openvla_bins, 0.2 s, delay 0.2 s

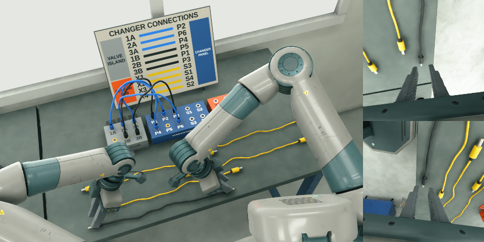R 140 199 1094, 50 42 76, -26 -77 59, 24. L -260 292 1039, -38 75 54, 38 66 -65, 28. Base. Camera 1053, -4 -60 -80

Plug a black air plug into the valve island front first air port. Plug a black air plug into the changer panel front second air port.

128 136 138 128 129 130 48 129 136 139 128 128 127 56 128 128 128
